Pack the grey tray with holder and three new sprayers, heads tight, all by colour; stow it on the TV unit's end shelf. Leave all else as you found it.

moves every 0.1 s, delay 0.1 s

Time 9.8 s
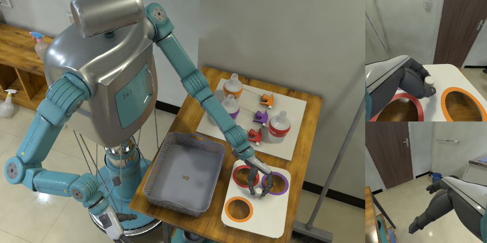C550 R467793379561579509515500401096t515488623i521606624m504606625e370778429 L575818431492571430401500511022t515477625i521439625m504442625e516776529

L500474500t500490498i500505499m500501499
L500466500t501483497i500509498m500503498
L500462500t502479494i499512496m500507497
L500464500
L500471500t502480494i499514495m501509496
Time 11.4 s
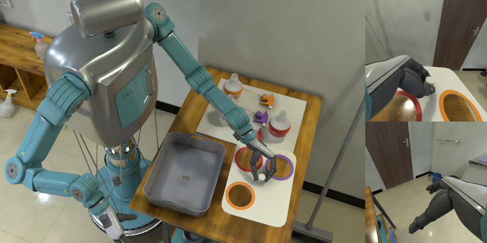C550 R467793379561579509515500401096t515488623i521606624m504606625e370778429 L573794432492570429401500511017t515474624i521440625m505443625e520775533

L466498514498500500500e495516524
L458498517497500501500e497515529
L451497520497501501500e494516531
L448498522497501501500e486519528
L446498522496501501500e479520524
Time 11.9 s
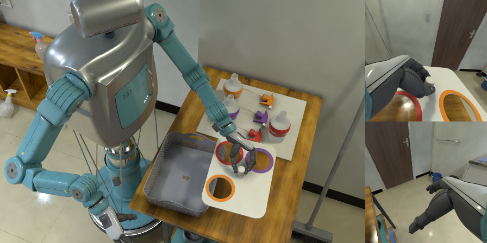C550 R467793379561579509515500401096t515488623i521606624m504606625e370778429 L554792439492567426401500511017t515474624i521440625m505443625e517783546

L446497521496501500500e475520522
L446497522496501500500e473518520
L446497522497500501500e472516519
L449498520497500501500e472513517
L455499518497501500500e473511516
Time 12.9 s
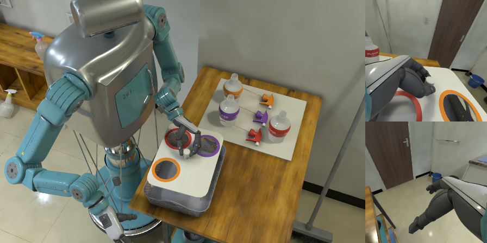C550 R467793379561579509515500401096t515488623i521606624m504606625e370778429 L508794458491559420401501512017t515474624i521440625m505443625e493797566

hold
hold
hold
L501503499
L501508498500501500500
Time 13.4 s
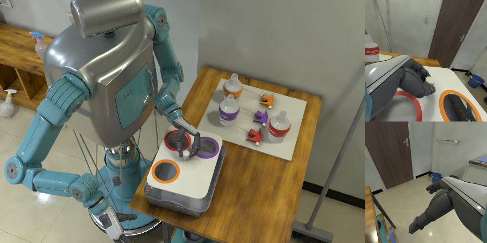C550 R467793379561579509515500401096t515488623i521606624m504606625e370778429 L508796457490559420401501512017t515474624i521440625m505443625e493797567

L501514497
L501520498
L500525499499500500500
L500528500e496500508
L500526501e498500506
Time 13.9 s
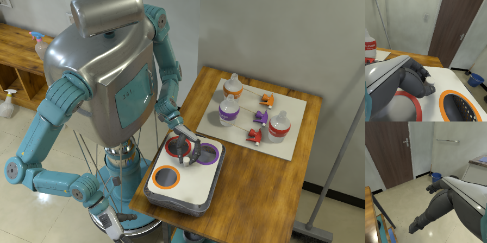C550 R467793379561579509515500401096t515488623i521606624m504606625e370778429 L508807456490558419401501513017t515474624i521440625m505443625e491798569

L500522501
L500516500
L500512500
L500509500
L500507500t501485496i499510497m500506497
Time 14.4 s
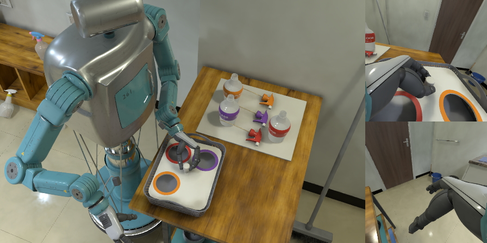C550 R467793379561579509515500401096t515488623i521606624m504606625e370778429 L508816457490558419401501513017t515474624i521440625m505443625e489798571

L500504500t500495499i500503499m500502499
Lt500501500i500499500m500499500
Lt500501500
Lt500501500i500498500m500498500
L500501500t500502500i500498500m500497500
Lt500505500i500493500m500492500
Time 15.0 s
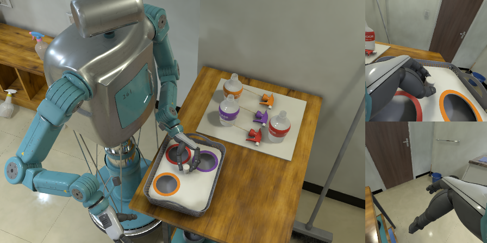C550 R467793379561579509515500401096t515488623i521606624m504606625e370778429 L509818456490558419401501513022t516476625i521438625m504441625e489798571

Lt500507500i500490500m500487500
Lt500504500i500492500
Lt499500500
Lt500497500
hold
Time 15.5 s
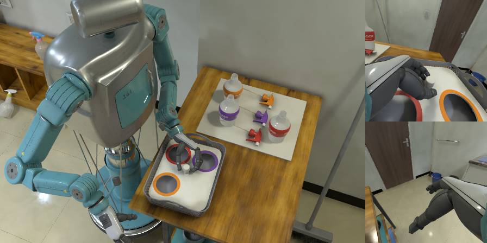C550 R467793379561579509515500401096t515488623i521606624m504606625e370778429 L509818456490558419401501513038t515480625i521428625m504428625e489798571

hold
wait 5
R502502499t500505501i500495501m500494500 L500495504t500505500i500495500m500495500
R504503497t500511501i500489501m500489500 L501488508t500511500i500489500m500489500
R503503498t500511501i500488501m500488500 L500478513499501501500t500516500i500484500m500485500e509496512
R501501499t500513500i500488500m500488500 L498469517498504501500t500518500i500482500m500483500e514494518
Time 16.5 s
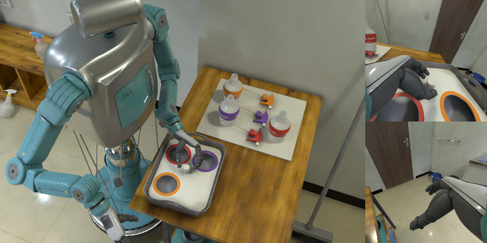C550 R468794378561579509515500401087t515495624i521597626m504599625e371779428 L509814459490558419401501513050t515485625i521421626m504420625e489798573

Rt500512500i500489500m500488500 L490463515492510502500t500518500i500482500m500482500e518492523
Rt500512500i500489500m500488500 L481463509487516504500t500518499i500486500m500482500e522489525
Rt500513500i500489500m500488500 L478470503486518505500t500513498i500491499m500487499
Rt500501500i500500499m500499500 L481478499487516505500i500494498
Rt500510499i500495499m500498499 L486486498490512504500m500497500
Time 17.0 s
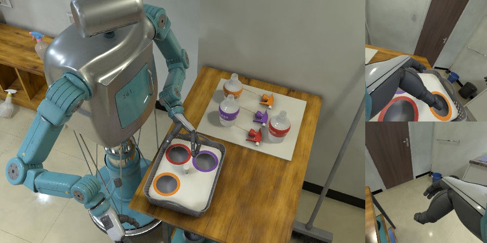C550 R468794378561579509515500401052t515513624i521580626m504581625e371779428 L500796464467542415407499536096t515511624i521398626m504395625e498793583

Rt500499500i500497500m500497500 L491491499494508502500
Rt500504500i500495500 L496496500
Rt500502500i500496500m500496500 L499499500499501500500
Rt500508500i500495500
Rt501521496i500487498m500494499
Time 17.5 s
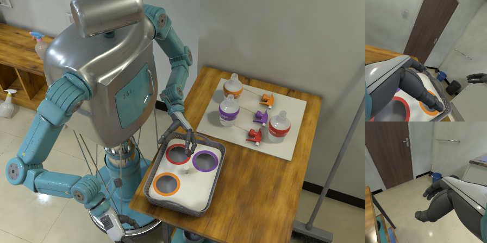C550 R468794378561579509515500401045t515517624i521576625m504577625e371779428 L496793463458534416410500545096t515512623i521399626m504393625e502791585

Rt500502500i500498500m500499500
Rt500495501i500503501m500499501 L500500500
Rm500501501 B500501502
B500503508
Rt500498500 B501505518
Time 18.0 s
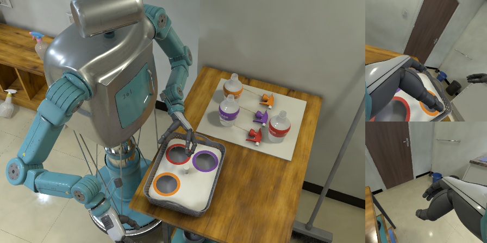C550 R469794378561579510515500401040t515520625i521574626m504575626e372779428 L497793464459534416410500544096t515512623i521399626m504393626e502791586

B502508529
B503512539
B503515548
B503517556
B503519563
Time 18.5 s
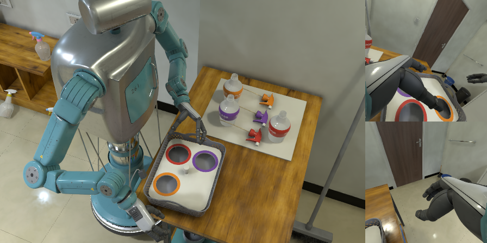C550 R492794390559579518529500404041t515519625i521575626m504575626e387779426 L508793478471534411405500531096t515512623i521399626m504393626e497791598

B504521569
B504523574
B504524577
B504524578
B504523577
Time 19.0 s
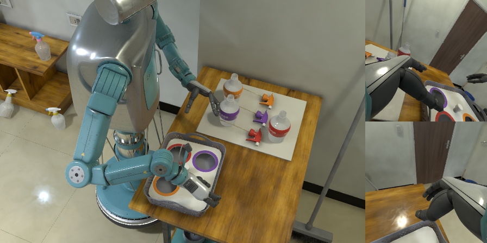C550 R533794421551579533554500416041t515519625i521575626m504575626e421779427 L524793511496534406400500504096t515512623i521399626m504393626e481791622

B504523576
B504522574
B504521570
B503519563
B503517556
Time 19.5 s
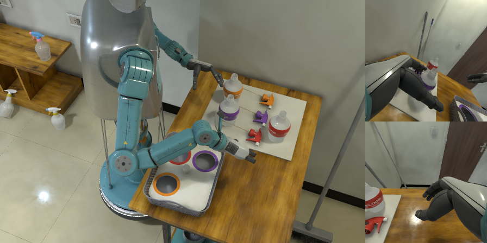C550 R564794463540579546575500434041t515519625i521575626m504575626e455779438 L531793547523534409403500476096t515512623i521399626m504393626e458791642

B503515548
B503512540
B502509530
B501506519
B500502508
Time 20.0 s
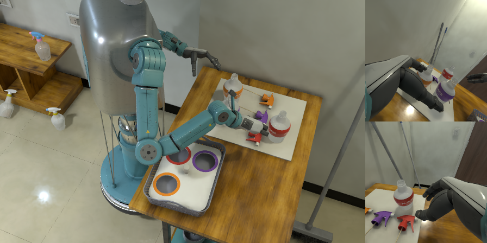C550 R576794490532579552585500447041t515519625i521575626m504575626e474779449 L530793568537534413408500461096t515512623i521399626m504393626e441791651

hold
hold
hold
hold
hold
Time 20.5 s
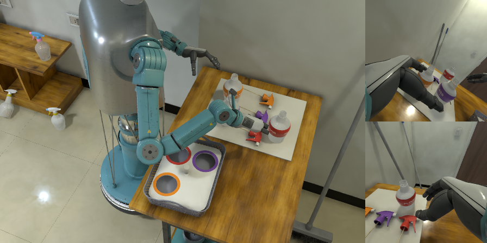C550 R576794491532579552585500447041t515519625i521575626m504575626e475779450 L530793568537534414408500460096t515512623i521399626m504393626e440791651

hold
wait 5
L504503502
L509506504
L517510507
L524515509
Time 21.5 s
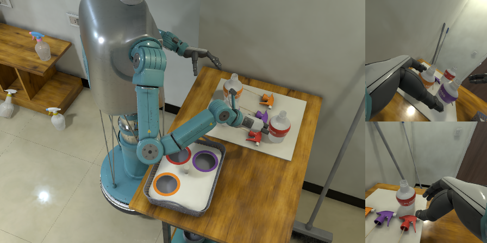C550 R576794491532579552585500447041t515519625i521575626m504575626e475779450 L532795569537534414408500461096t515512623i521399626m504393626e441791651

L532520512500499500500
L536522514
L533521513500499500500
L527517511
L519512508
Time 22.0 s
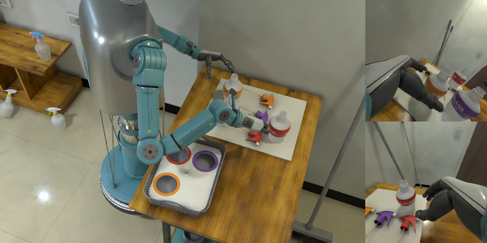C550 R576794491532579552585500447041t515519625i521575626m504575626e475779450 L549805576538534414409500460096t515512623i521399626m504393626e450790651

L513508505
L506504502
hold
L500500500
hold
L500500500
hold
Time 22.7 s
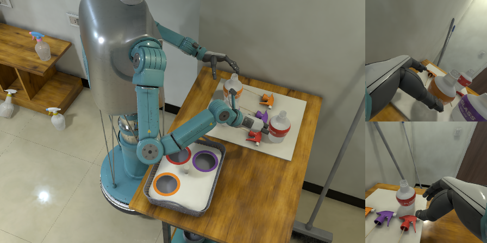C550 R576794491532579552585500448041t515519625i521575626m504575626e475779450 L554808578538534414409500459096t515512623i521399626m504393626e454790650

Li500494498
Lt500506498i500488495m500496498
Lt500514493i500481490m500488493
Lt500520487i500479487m500481487
Lt501519486i500480486m500481486
Lt499511490i500487488m500487489
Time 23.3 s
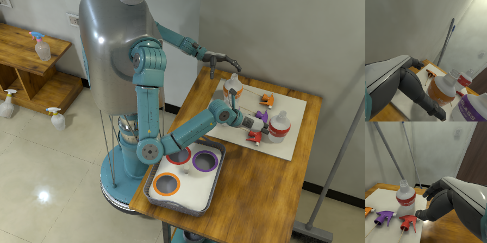C550 R576794491532579552585500448041t515519625i521575626m504575626e475779450 L554808577538534414409500459096t515528615i521380617m504379617e454790650

Lt500505495
Lt500502497
hold
L501501498t500495505i500507506m500505505
L502502495t500488509i500513510m500511509e504501497
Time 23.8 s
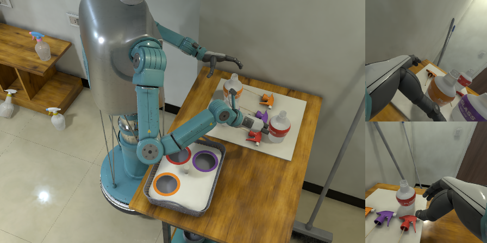C550 R576794491532579552585500448041t515519625i521575626m504575626e475779450 L554808577538534414409500459096t515536606i521370607m504370608e454790650

L504504489i500514510m500512510e506503491
L506507482t500490507i500512509m500513509e507506483
L509510475t500494504i500505504m500505504e509508475
L512512469t500496503i500504503m500505504e512508468
L514512468t500497502i500503501m500503502
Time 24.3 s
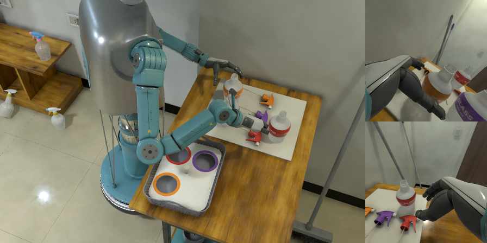C550 R576794491532579552585500447041t515519625i521575626m504575626e475779450 L557811568538534414409500459096t515522618i521386620m504385621e457792643

L513511472i500503501m500502500
L510509479t500497500i500508502m500505501
L506506485t500502499i500499500m500501500
L503504491t500499500i500498499
Lm500498500
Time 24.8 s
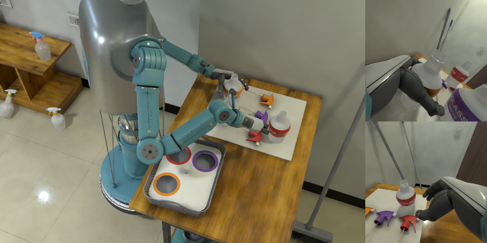C550 R576794491532579552585500447041t515519625i521575626m504575626e475779450 L562816556538534414409500459096t515519619i521390622m504389622e462794629

hold
Lt500499501i500502501m500502501
Lt500496503i500504503m500505503
Lm500505503
Lt500494503i500506503m500505502
Lt500499500i500502501m500506501
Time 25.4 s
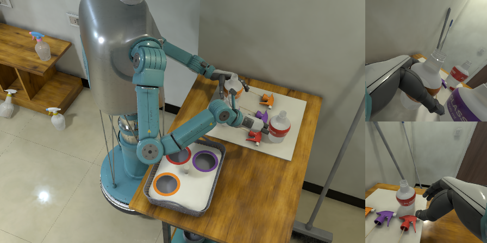C550 R576794491532579552585500448041t515519625i521575626m504575626e475779450 L562816556538534414409500459096t515517621i521390622m504392625e462795628

Lm500506500
Lm500505500
Lm500505500
Lm500505500
Lm500505500
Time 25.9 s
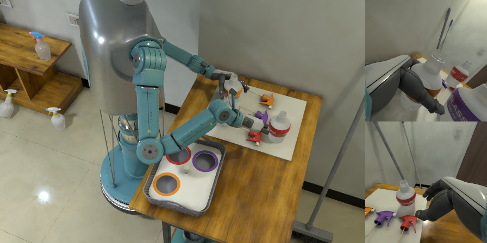C550 R576794491532579552585500448041t515519625i521575626m504575626e475779450 L562816556538534414409500459096t515517621i521391623m504400625e462795628

Lm500505500
Lm500505500
Lm500505500
Lm500505500
Lm500505500
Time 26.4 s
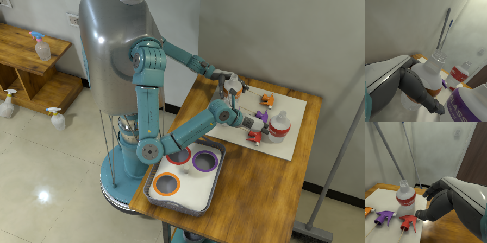C550 R576794491532579552585500448041t515519625i521575626m504575626e475779450 L562816556538534414409500459096t515517621i521391623m504407625e463794628

Lm500505500
Lm500505500
Lm500505500
Lm500505500
Lt500498501i500502501m499500500
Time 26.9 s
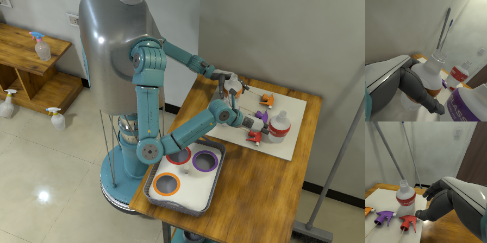C550 R576794491532579552585500448041t515519625i521575626m504575626e475779450 L562816556538534414409500459096t516517621i521391623m504415625e462794628

Lt500488503i500510503m500502499
Lt500476505i499517505m500506499
Lt500468504i499522505m500511498
Lm500513498
hold
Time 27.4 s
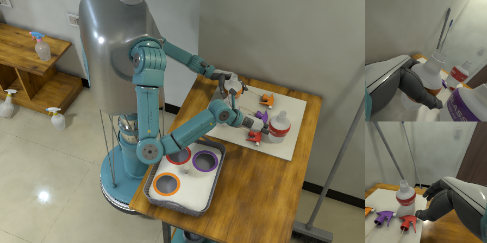C550 R576794491532579552585500448041t515519625i521575626m504575626e475779450 L562816556538534414409500459083t515506623i521400626m504417625e462794628

Lt500478502
Li499511502m500511498
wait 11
R501501506499497500500 L501495500i500510502
R502502513497494500500 L499489501
R503504523495490499500 L494481506500499500500
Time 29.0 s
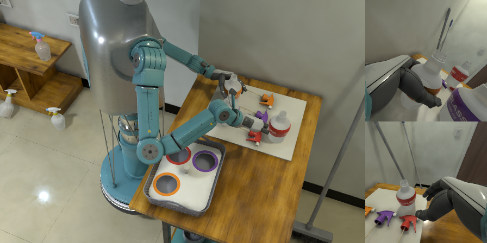C550 R576794492531579552586500449041t515519625i521575626m504575626e476778450 L562816556538534414409500459078t515503624i521403627m504419625e463794628

R504506533494485499500 L486478513t500481502m501509499
R505507545492479499500 L475486525500499500500e478500530
R507509553490475499500 L465496535500498500500e465500534
R508510558489474499500 L459502541499498500500e455498534
R508510558488473499500 L457503541499498500500e450494531
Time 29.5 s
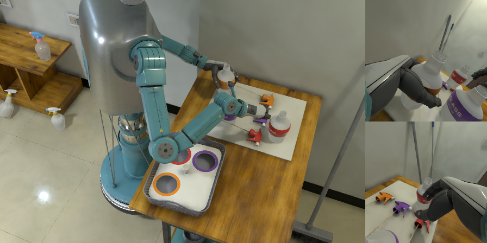C550 R578798512517586549597493478041t515519625i521575626m504575626e489777450 L553809566540535416410500457078t515503624i522401626m505419626e453794640

R508510555488472498500 L456504540500498500500e448491527
R510510551489472498500 L455504538500497500500e445488522
R512510547489472499500 L450505532500497499500e440486513
R513510543489472499500 L446506525499496499500i499511502m500508499
R514510538489472499500 L444507514499496500500
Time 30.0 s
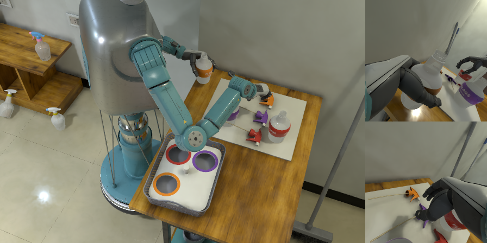C550 R583804539498595532595492530041t515519625i521575626m504575626e513776462 L528810586545535417412500452078t515503624i522401626m505419626e424789653

R515510534489472498500 L446507504500496500500
R517510529488472498500 L453507497500496500500
R518510525488472498500 L462506494500496500500
R518510522489473498500 L474504494
R518511520489474498500 L484503495500499500500
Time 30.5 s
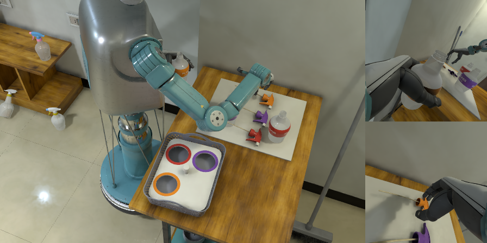C550 R591810555490599507567501574041t515519625i521575626m504575626e532770481 L502814589550535421416500446077t515503624i521404627m505418626e393780640

R516510517491478499500 L493502497500499500500
R512507513492482499500 L498501499
R508505508494487499500
R505503505497492499500
R503502502499496499500 Lt502481502i499508501
